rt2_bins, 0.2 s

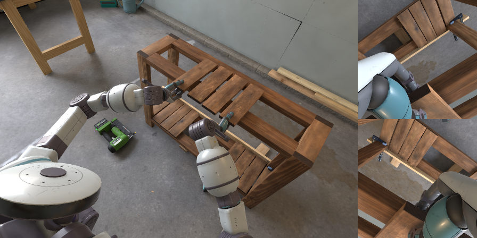R 985 -160 794, 100 1 4, 4 0 -100, 14, tips 22 39 153, 30 73 154, 5 74 154. L 980 160 796, 100 0 5, -5 0 100, 14, tips 22 -39 153, 30 -73 154, 6 -73 154. Base. Camera 337 -342 1585, 47 36 -80, 67 -74 6

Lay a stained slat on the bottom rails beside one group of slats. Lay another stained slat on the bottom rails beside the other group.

0 120 128 140 129 99 128 254 129 134 125 127 124 126 129 126 127 119 128 140 128 101 128 255 128 124 127 128 130 128 129 129 128 128 128 128
